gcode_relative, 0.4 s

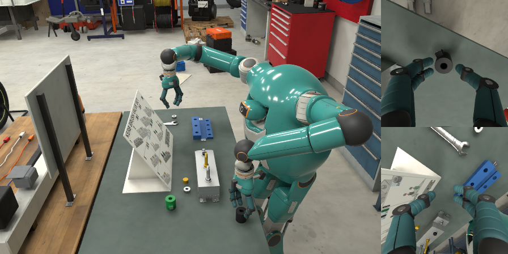R 419 -297 177, 0 1 -100, -93 -37 0, 34, tips 0 -26 145, 12 25 147, -12 25 147. L 360 350 54, 0 0 -100, -7 100 0, 43, tips 0 31 146, 12 -29 147, -12 -29 147. Base. Camera 755 1065 830, -26 -83 -49, -95 32 -4

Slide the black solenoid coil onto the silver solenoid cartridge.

T1 G91 G1 X0.0 Y0.0 Z0.0 A0.0 B0.0 C0.0 S33.5
T2 G91 G1 X-0.8 Y-0.2 Z-14.8 A0.0 B0.0 C0.0 S42.8
